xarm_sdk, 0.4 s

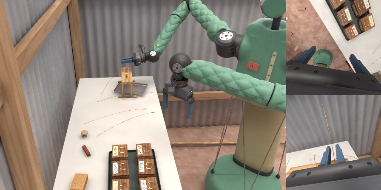R 344 -852 976, 70 -70 -14, -71 -71 0, 16. L 783 -115 1092, 0 0 -100, 0 -100 0, 110. Camera 1665 442 1740, -67 -56 -49, -65 76 0
right.set_servo_cartesian([343.9, -852.1, 976.0, 179.0, -81.8, -43.9])
right.set_gripper_position(124)
left.set_servo_cartesian([782.6, -114.8, 1092.1, -179.9, 0.1, 0.0])
left.set_gripper_position(850)

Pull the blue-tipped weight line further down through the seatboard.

right.set_servo_cartesian([331.5, -837.5, 972.2, 180.4, -79.2, -45.3])
left.set_servo_cartesian([782.8, -115.1, 1091.9, -179.9, 0.0, 0.0])
